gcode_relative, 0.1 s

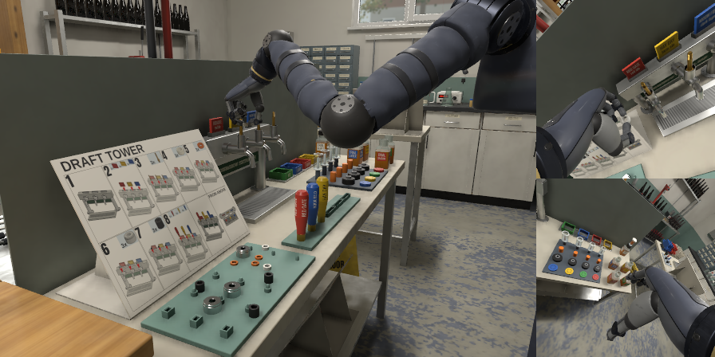R 419 -379 1226, 0 0 -100, 100 0 0, 96, tips 15 -12 123, 21 106 124, 4 106 125, -13 107 122, -28 104 102. L 542 426 1089, 1 -6 -100, -91 -42 1, 5, tips 18 -33 106, 18 -60 108, 7 -45 65, -10 -42 57, -22 -41 52. Base. Camera -282 1059 1233, 73 -63 -26, -65 -76 0

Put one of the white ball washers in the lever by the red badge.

T2 G91 G1 X16.2 Y-7.8 Z4.4 A0.2 B-0.4 C-0.2 S0.0
